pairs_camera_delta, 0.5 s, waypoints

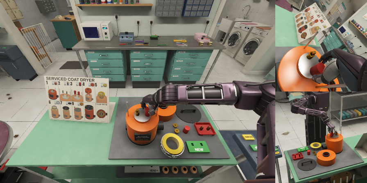R 51 95 558, 1 74 68, -59 -54 60, 41, tips 13 12 105, 20 66 105, 5 66 106, -9 34 54, -18 33 47. Base. Camera 655, 0 -75 -66

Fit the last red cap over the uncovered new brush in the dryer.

position x=+0 y=-30 z=-27 rotation rx=-0.2 ry=+0.4 rz=+0.4 grip=+1 thumb thumb_x=-1 thumb_y=-1 thumb_z=+0 index index_x=+0 index_y=+1 index_z=+0 middle middle_x=+0 middle_y=+0 middle_z=+0 ring ring_x=+0 ring_y=+0 ring_z=+1 little little_x=+0 little_y=+0 little_z=+3 | base forward=+0 left=+0 turn_left=+0.0
